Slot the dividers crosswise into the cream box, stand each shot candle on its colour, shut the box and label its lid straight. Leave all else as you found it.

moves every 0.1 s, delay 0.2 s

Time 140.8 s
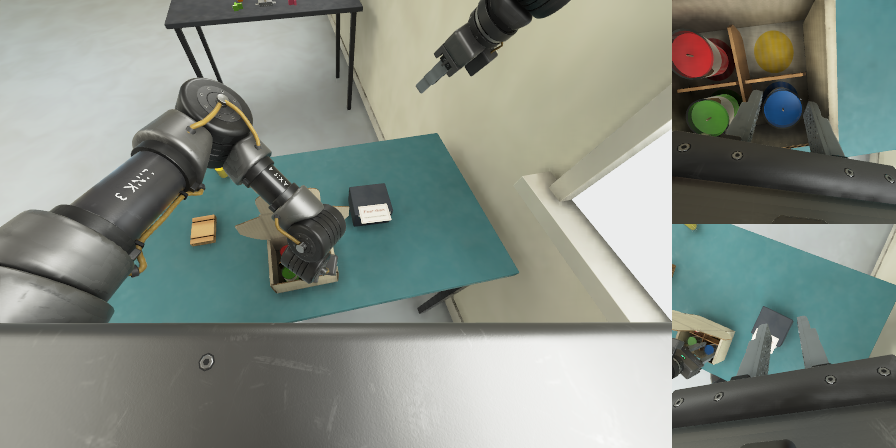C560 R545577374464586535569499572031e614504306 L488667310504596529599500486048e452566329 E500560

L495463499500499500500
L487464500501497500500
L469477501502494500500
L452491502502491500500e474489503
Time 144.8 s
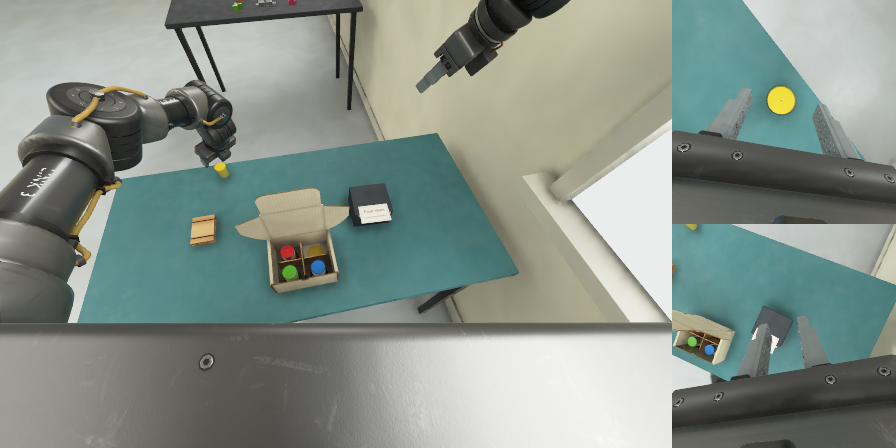C560 R545576374464586535569499572031e614504306 L398658401456583535562500579070e413569327 E500560

L496518504
L497514503
L498508502
L499503500
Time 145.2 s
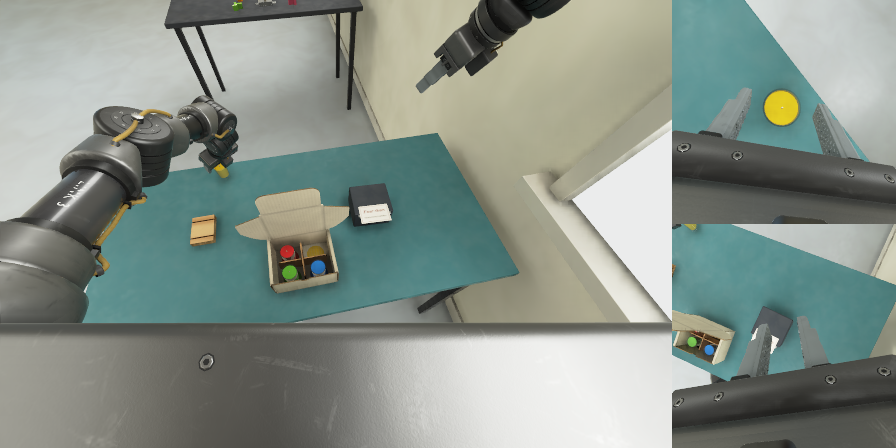C560 R545577374464586535569499572031e614504306 L396666402455582535562500579070e419577326 E500560

hold
L500500500500501500464
hold
hold
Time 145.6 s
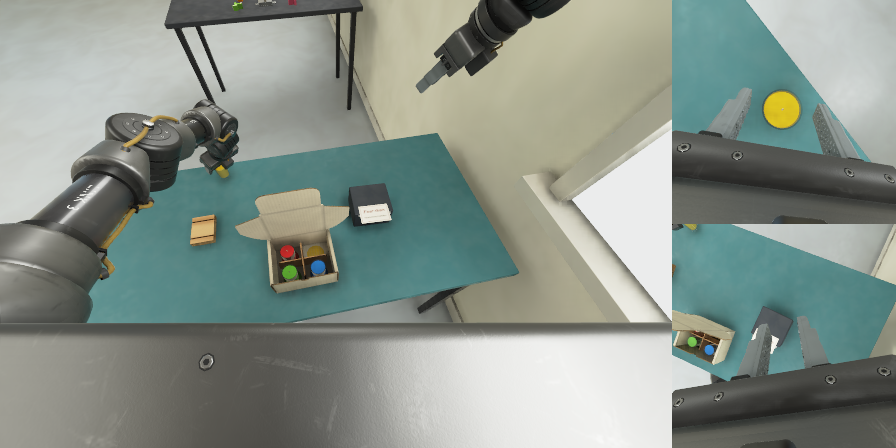C560 R545577374464586535569499572031e614504306 L396667402455582535562500578070e420578326 E500560

hold
hold
hold
hold
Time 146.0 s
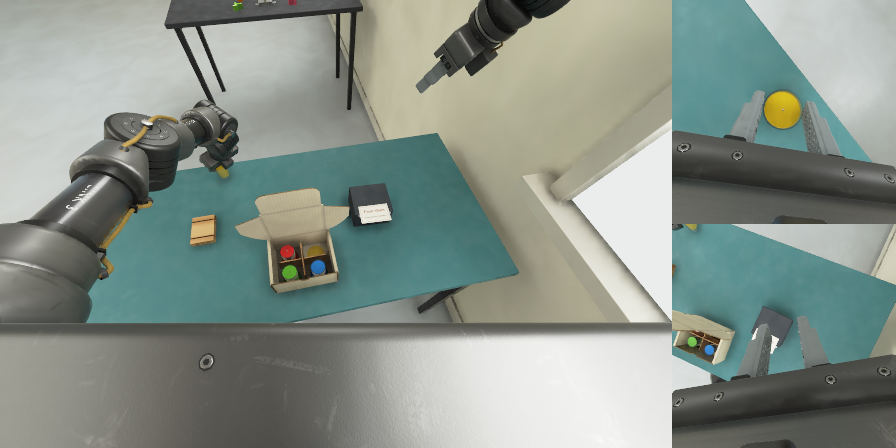C560 R545577374464586535569499572031e614504306 L396667402456582535562500578043e420578326 E500560

hold
L500489500
L500479500
L500475500
L500479499
L500486499
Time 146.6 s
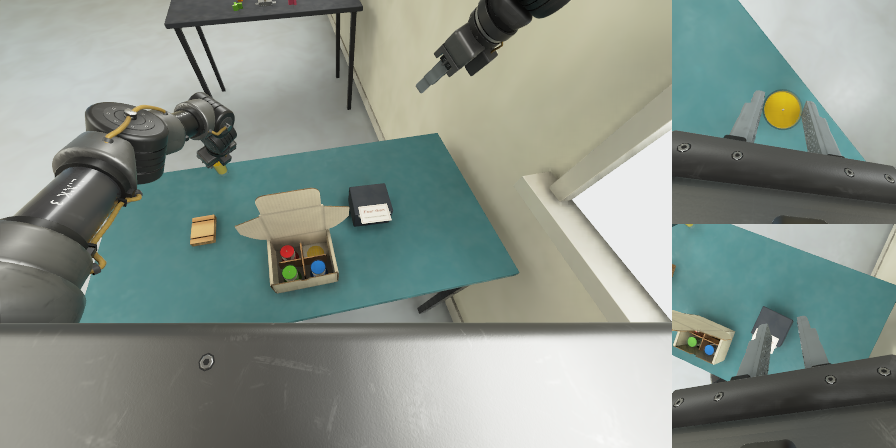C560 R545577374464586535569499572031e614504306 L396660402455582535562500578043e415571327 E500560

hold
hold
hold
B500500501
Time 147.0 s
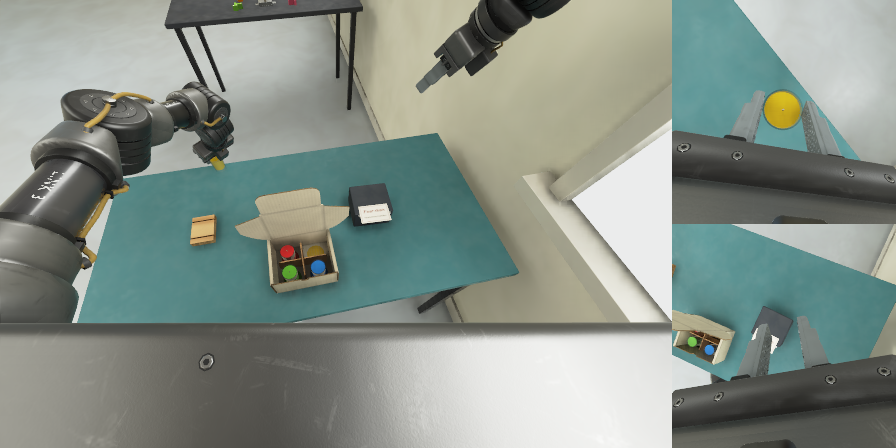C560 R545577374464586535569499572031e614504306 L396657402456582535562500578043e413569327 E500560

B500500511
B500500529
R498500500 L498500499 B500500546
R495500501 L495501499 B500500554
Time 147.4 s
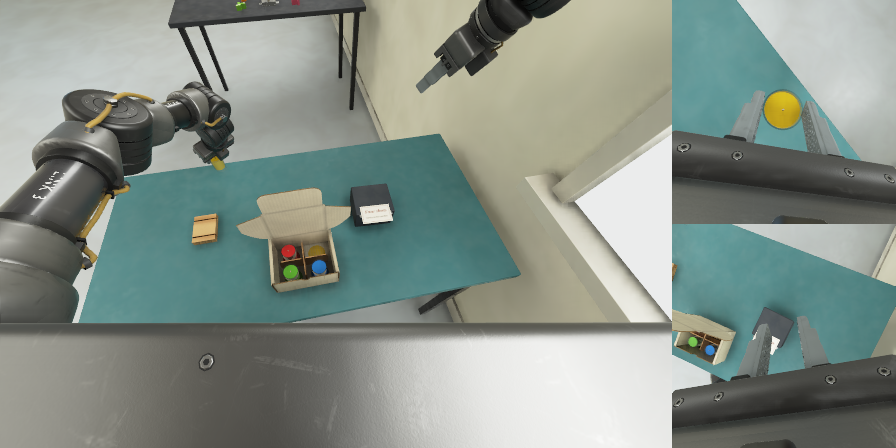C560 R545577374464586535569500572031e613504306 L396656402455582535562501578043e412569327 E500560

B500500552
B500500541
L504498500 B500500523
R505500498 B495500506
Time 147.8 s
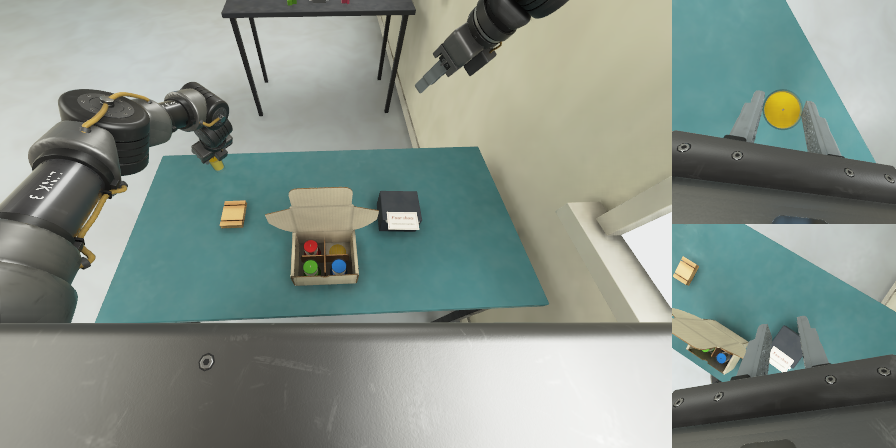C560 R545577374465587535569499572031e615504306 L396657402456583535562500578043e413568326 E500560

R506500499 L506498501 B483500499
B467500499
L499496495501499500500 B454500501
B447500502
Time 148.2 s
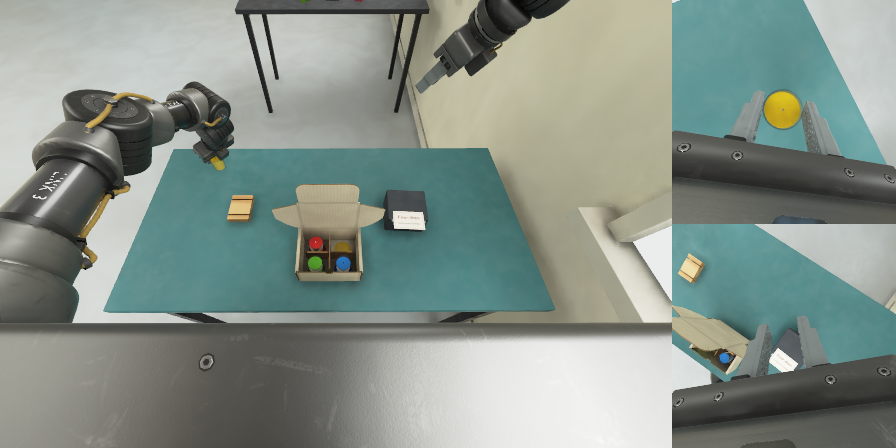C561 R545578373464587534569500572031e613504303 L396658401455583534562501578043e413569324 E500560

B446500502
R500497493 B452500502
B463500501
B478500500
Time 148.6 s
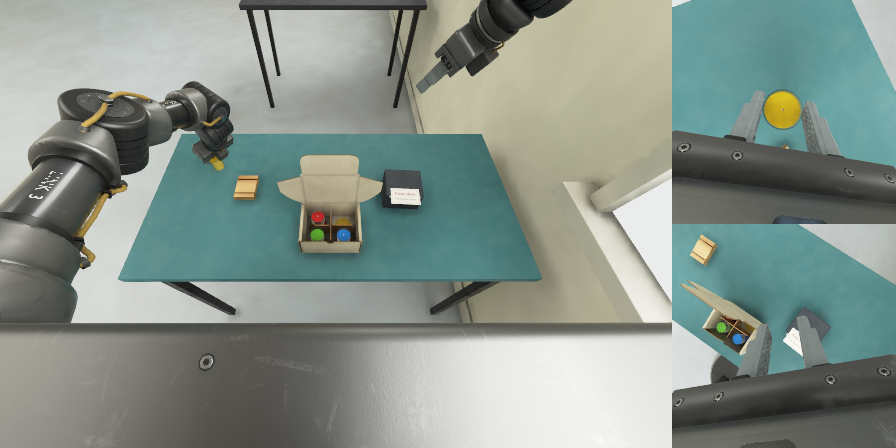C560 R545575374464586536569499572031e615505309 L396655404455582536562499579043e413569330 E500560

hold
hold
hold
hold
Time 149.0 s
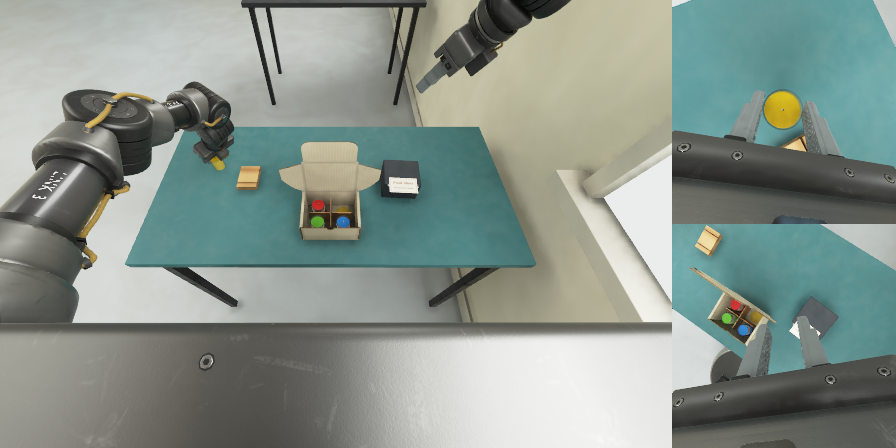C560 R545577374464587535570499572031e614504305 L396657402455583535562500579043e413569326 E500560

hold
hold
hold
hold
